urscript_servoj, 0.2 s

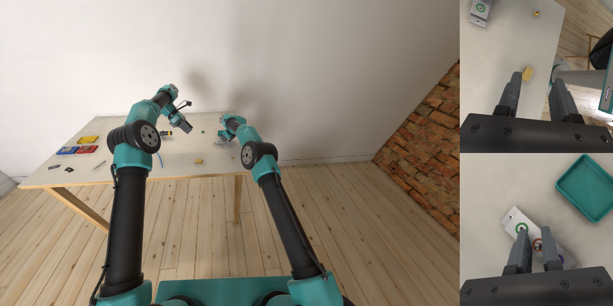R joints -14 78 33 5 48 -46, 903 11 48, 35 46 -82, 80 -59 1, 17. L joints -1 58 39 20 94 -72, 775 203 209, -17 -64 -75, -93 -14 34, 40. Camera 53 -3 687, 74 -2 -68, -3 -100 0
servoj([-0.2432, 1.3536, 0.5674, 0.0872, 0.8397, -0.8039]) # right
rq_move(209) # right
servoj([-0.0198, 1.0054, 0.6788, 0.3523, 1.6332, -1.2612]) # left
rq_move(145) # left

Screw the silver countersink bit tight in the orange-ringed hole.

servoj([-0.2425, 1.3615, 0.5487, 0.0924, 0.8559, -0.8148]) # right
